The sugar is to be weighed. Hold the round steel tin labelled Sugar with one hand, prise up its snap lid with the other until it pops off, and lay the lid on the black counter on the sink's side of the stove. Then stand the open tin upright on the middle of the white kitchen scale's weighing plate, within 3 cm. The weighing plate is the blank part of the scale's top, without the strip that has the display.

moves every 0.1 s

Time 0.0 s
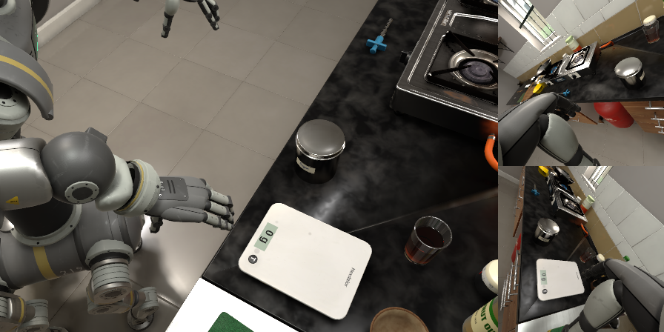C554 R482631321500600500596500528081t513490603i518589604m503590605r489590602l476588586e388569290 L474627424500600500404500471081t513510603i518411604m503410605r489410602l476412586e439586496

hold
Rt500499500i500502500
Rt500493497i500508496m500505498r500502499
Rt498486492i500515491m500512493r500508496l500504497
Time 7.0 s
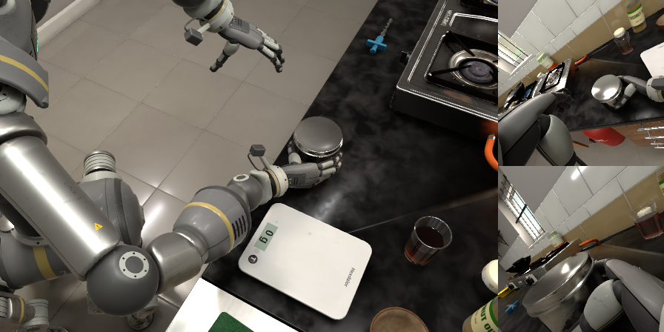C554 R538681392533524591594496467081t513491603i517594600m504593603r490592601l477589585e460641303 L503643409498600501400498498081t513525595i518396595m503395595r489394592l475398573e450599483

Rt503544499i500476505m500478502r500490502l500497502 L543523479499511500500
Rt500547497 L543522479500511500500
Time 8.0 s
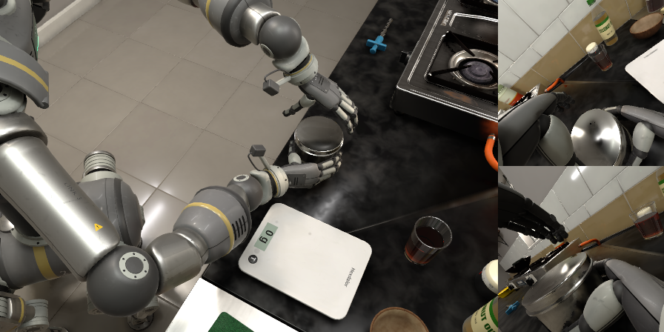C554 R538681392533524591594497466081t513491603i517593601m504592605r490590602l477585587e460641302 L538661392497600501405497530081t513526593i518395594m503394595r489394592l475398573e458616452

Rr500488503l500501499 L502502499
hold
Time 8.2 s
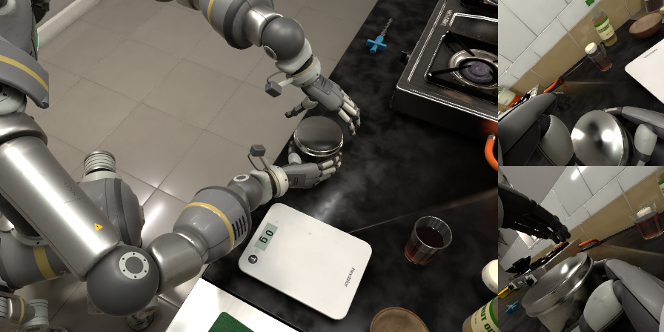C554 R538681392533524591594497466081t513490603i517592601m504591605r490590602l477585587e460641302 L538661392497600501405497530081t513526593i518395594m503394595r489394592l475398573e458616451

hold
L500506500500500501500
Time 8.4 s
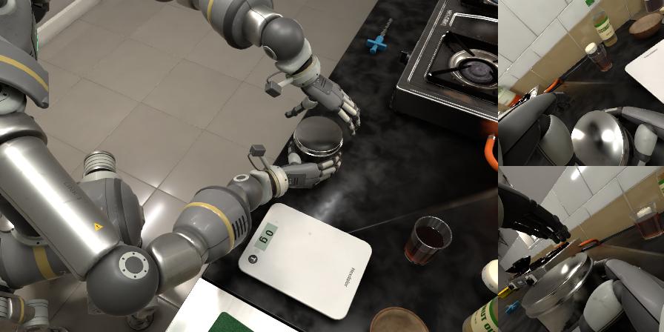C554 R538681392533524591594497466081t512490603i517592601m504591605r489590602l477585587e460641302 L538661392497600501405497530081t513526593i518395594m503394595r489394592l475398573e458616451

Rt499549496i501479504m500480501r501490502 L499512499e500503499
L498517499499500501500e500505501
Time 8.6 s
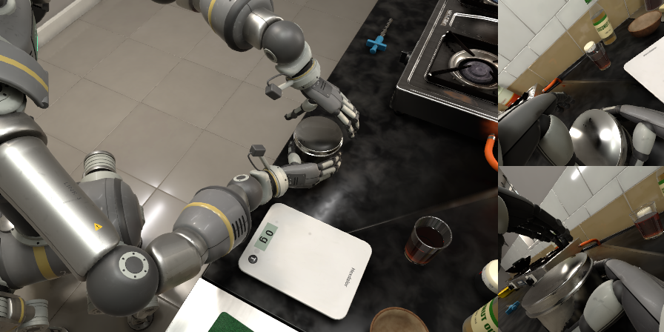C554 R538681392533524591594497466081t512490603i517592601m504591605r490590602l477585587e460641302 L538664391496600501405496531081t513526593i518395594m503394595r489394592l475398573e458617451

L498517500
L497516500
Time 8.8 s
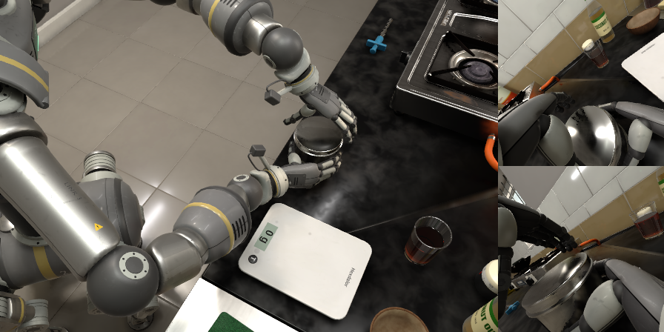C554 R538681392533524591594497466081t512491603i518592601m504592605r490590602l477585587e460641302 L537667391496600500405496531081t513526593i518395594m503394595r489394592l475398573e458619451

L498514500
L498512501
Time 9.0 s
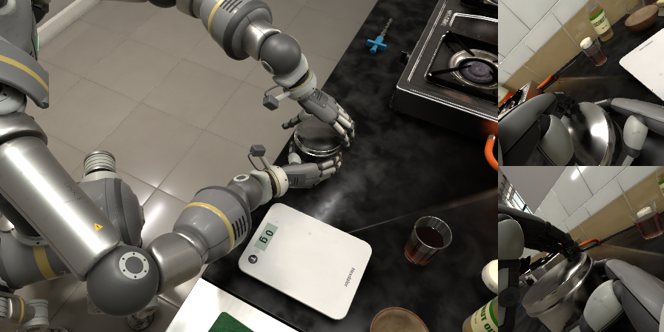C554 R538681392533524591594497466081t512491603i518593601m504592605r490591602l477586587e460641302 L537670391496600500405496531081t513526593i518395594m503394595r489394592l475398573e458620452

Rl499500500 L499509501
L499504500
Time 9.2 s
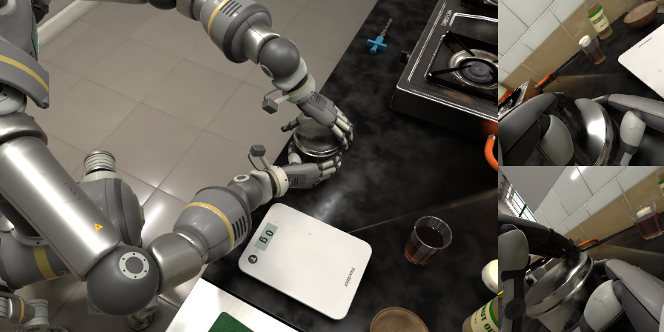C554 R538681392533524591594497466081t512491603i518593601m504592605r490591602l477586587e460641302 L537672392496600500405496531081t513526593i518395594m503394595r489394592l475398573e458621452

hold
hold
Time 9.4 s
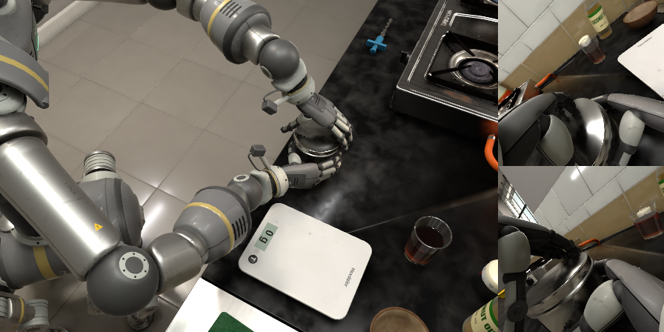C554 R538681392533524591594497466081t511491603i518593601m504592605r490591602l476585587e460641302 L537673391496600500405496530081t513526593i517394594m503394595r489394592l475398573e458622452

hold
Lt500498502i500502501m500504503r500504503l501503503
Rt501549496i500480504m500480501r500488503 Lt500494504m500507505r500507505l501506506
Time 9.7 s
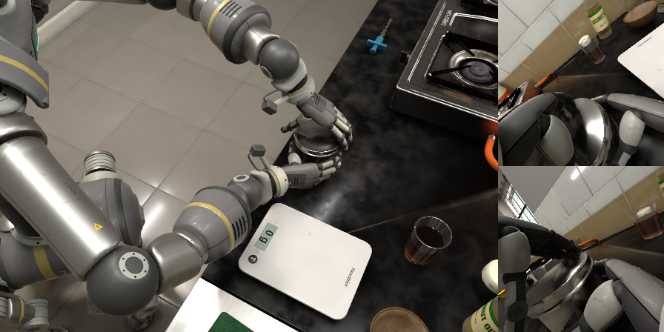C554 R538681392533524591594497466081t511491603i518593601m504592605r490591602l476585587e460641302 L537673392496600500405496530081t513526594i517395594m503395596r489395593l475398574e458622452

Lt500491506m500510507r500510507l501508508
Rl500499500 Lt500490506m500500499r500511507l500509508
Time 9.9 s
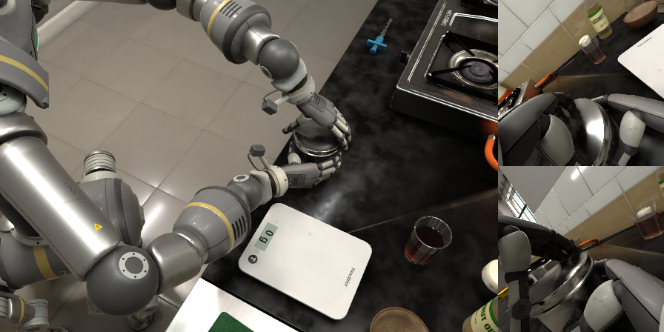C554 R538681392533524591594497467081t512491603i517593601m504592604r490591602l476586587e460641302 L537673391496600500405496531081t513521597i517395594m503398599r489400597l476403579e458622452

Lm500499498r500500499l500509507
Lt500488505i500508504m500508502r501504501l500501500
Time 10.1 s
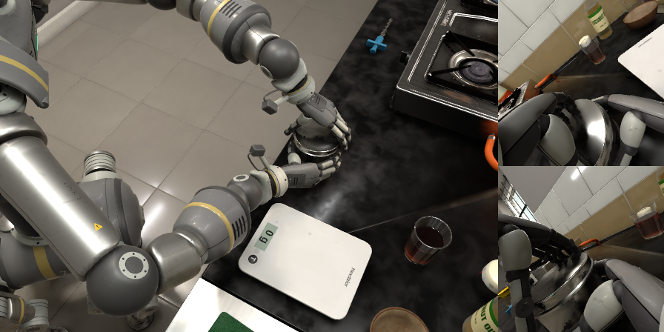C554 R538681392533524591594496467081t512490603i517592601m504591604r490590602l477585587e460641302 L537672391496600500405496531081t513518599i517396595m503397597r489401598l476408583e458621452

Lt501472507i500517507m500514505r501506502
R501500500 Lt504455505i499524508m500518505r501507503
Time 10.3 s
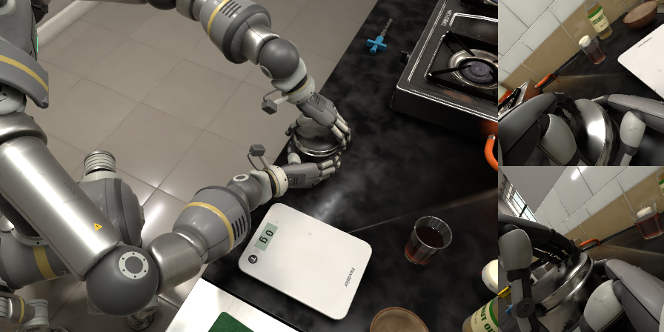C554 R538681392533524591594496467081t512490603i517592601m504591605r490590602l477585588e460641302 L537672392496600500405496531081t513515601i518400597m503400599r489402598l476408583e458621452

L500502500t503456504i499521506r501508503l500499499
Lt502454502i499523507m500519505r501508503l500502501
Lr501509503
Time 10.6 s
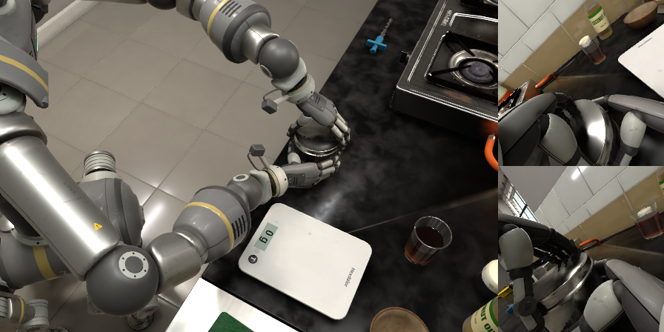C554 R537681392533524591594496467081t512490603i517592601m504591604r490590602l477585588e460641303 L537672392496600500405496531081t515511602i517402597m503400600r489403598l476409584e458621452

Lt501457501m500520504l500502501
Lr501509503
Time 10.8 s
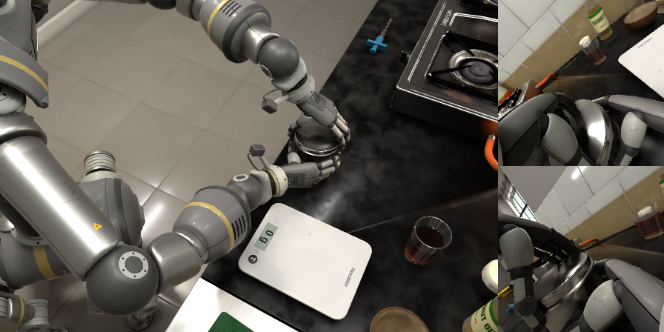C554 R537681392533524591594497467081t513490603i517592601m503591604r490590602l477585588e460641302 L537672392497600500405497531081t515510602i517402597m503400600r489403598l476410584e458621452

hold
hold
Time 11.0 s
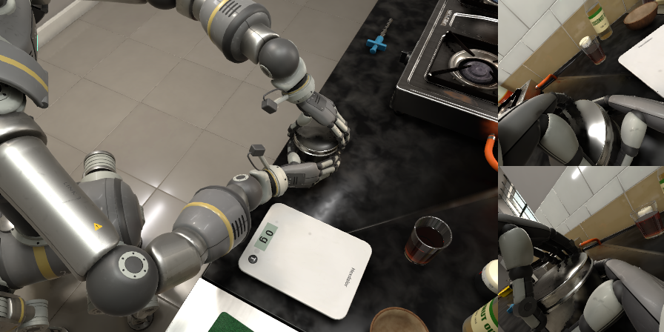C554 R537681392533524591594497467081t513490603i517592601m504591605r490590603l477584588e460641302 L537672392497600500405497531081t515511602i517402598m503401601r489404598l476410584e458621452

L499502499t499458501l501501500
L499501499
Rt499550496i501482504m500482501l501500500 L500501499500499500500t498457501i500522506m501518503
hold
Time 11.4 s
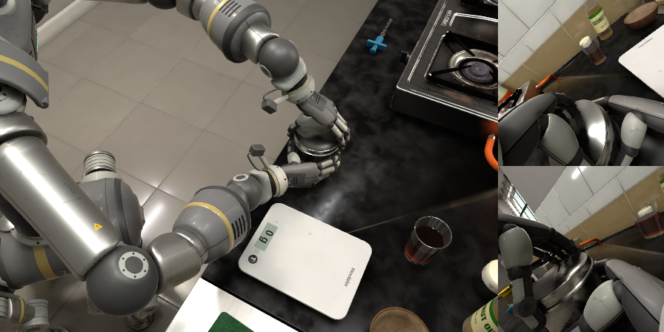C554 R537681392533524591594497467081t513490603i517592601m504591605r490590602l477584588e460641302 L537672392497600500405497531081t515511602i518402598m503401601r489404598l476410584e458621453

L499500500
hold
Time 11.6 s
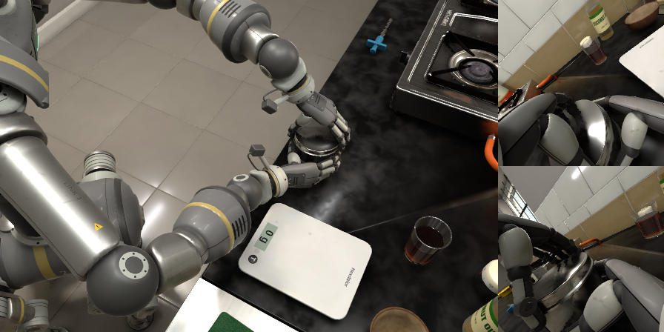C554 R537681392533524591594497467081t512491603i518593601m504592604r490591602l477585587e460641302 L537672392497600500405497530081t515511602i518402598m504401600r489404598l476410584e458621453

L499499499500500500500t498456501r502509503l501502501
hold
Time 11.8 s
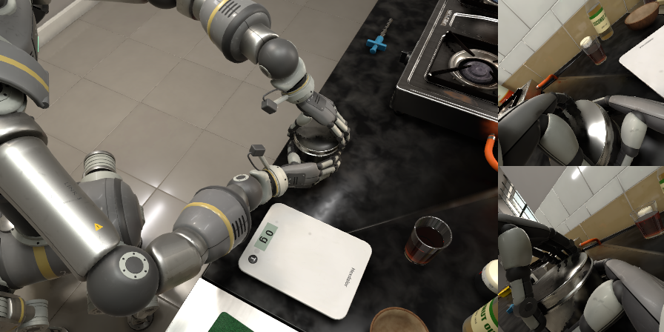C554 R538681392533524591594497467081t512491603i518592601m504591604r490590602l477585587e460641302 L537672392498600500405498530081t515511602i518402598m504401600r489404598l476410585e458621453

L499499500500500500500
L499498500
